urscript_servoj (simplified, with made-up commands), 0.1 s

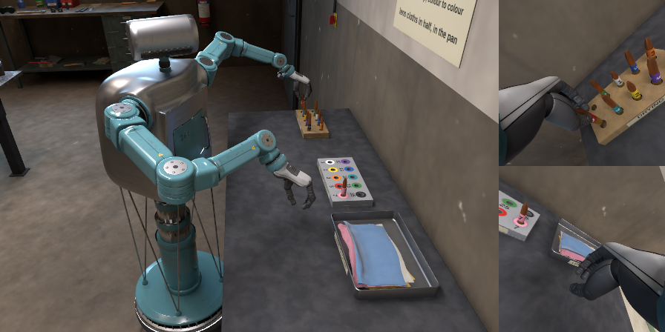R joints 85 33 -85 103 41 -77 73, 571 -115 122, 7 0 -100, 100 0 7, 20, tips 15 29 124, 21 64 125, 4 64 125. L joints 72 108 -90 78 114 -27 -16, 329 735 106, 8 4 -100, -91 -41 -9, 8, tips 15 -35 124, 21 -57 125, 4 -59 125. Torso joints 313. Base. Camera 825 -1049 846, -35 78 -52, 92 39 -3
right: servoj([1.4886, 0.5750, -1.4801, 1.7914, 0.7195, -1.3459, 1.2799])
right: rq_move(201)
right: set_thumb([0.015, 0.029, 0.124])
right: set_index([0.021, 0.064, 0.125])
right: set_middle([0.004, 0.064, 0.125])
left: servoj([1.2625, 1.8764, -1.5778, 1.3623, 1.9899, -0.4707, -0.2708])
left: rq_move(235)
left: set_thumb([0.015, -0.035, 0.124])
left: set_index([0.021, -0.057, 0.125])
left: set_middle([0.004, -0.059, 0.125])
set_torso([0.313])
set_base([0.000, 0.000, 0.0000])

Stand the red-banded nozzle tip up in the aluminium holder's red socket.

right: set_middle([0.004, 0.064, 0.126])
left: servoj([1.2562, 1.8874, -1.5435, 1.3687, 1.9735, -0.4982, -0.2565])
left: rq_move(255)
left: set_thumb([0.015, -0.039, 0.123])
left: set_index([0.021, -0.056, 0.125])
left: set_middle([0.004, -0.057, 0.124])
set_base([0.000, 0.000, 0.0001])
